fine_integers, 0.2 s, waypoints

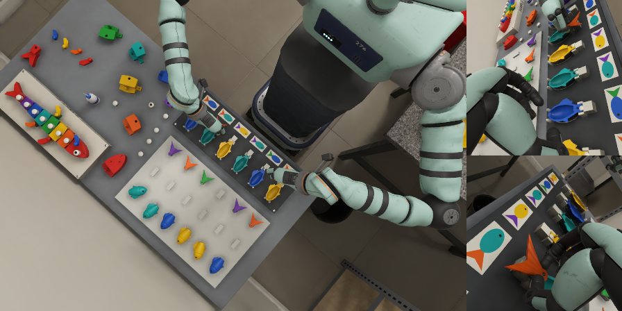R 473 -139 824, 3 7 -100, 2 100 7, 4, tips 15 26 91, 16 47 92, 5 38 54. L 457 115 919, 0 1 -100, -51 86 1, 19, tips 14 -17 90, 14 -61 91, 5 -36 63. Base. Camera 569 23 1838, -7 -6 -100, -67 74 0
47288,-13933,82378,368,31103,1116,395,1510,2597,9062,1568,4732,9205,530,3771,5395,45680,11530,91928,-8356,30272,170,1917,1374,-1715,9043,1380,-6149,9138,508,-3634,6260,0,0,0

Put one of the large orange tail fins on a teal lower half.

47273,-13921,82383,362,31100,1120,0,1497,3102,8878,1639,4286,8975,530,3773,5387,45683,11521,91924,-8358,30272,152,2032,1374,-1615,9143,1380,-6249,9339,509,-3633,6196,9,-4,1
